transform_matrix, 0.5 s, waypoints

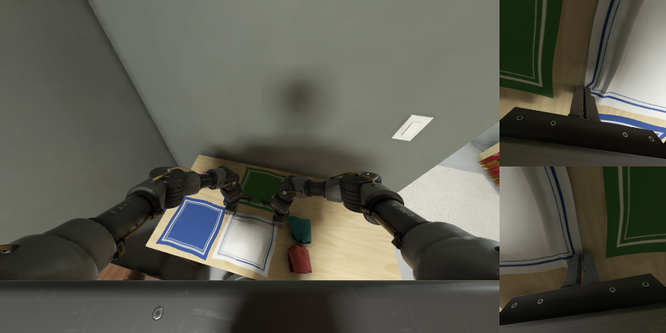R 424 -133 793, -4 1 -100, 97 -24 -4, 8. L 477 81 793, -3 1 -100, -97 24 3, 2. Base. Head 0 52. Camera 125 0 1631, 61 0 -79, 0 -100 0
right matrix: 0.245 0.969 -0.035 0.424 0.969 -0.245 0.012 -0.133 0.003 -0.037 -0.999 0.793; gripper: 0.008
left matrix: -0.240 -0.970 -0.035 0.477 -0.971 0.240 0.006 0.081 0.003 0.035 -0.999 0.793; gripper: 0.002
base: 0.000 0.000 0.000
head: 0.000 0.909

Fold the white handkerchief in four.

right matrix: 0.245 0.969 -0.021 0.425 0.969 -0.245 0.006 -0.134 0.000 -0.022 -1.000 0.796; gripper: 0.015
left matrix: -0.242 -0.970 -0.036 0.477 -0.970 0.242 0.008 0.082 0.001 0.037 -0.999 0.792
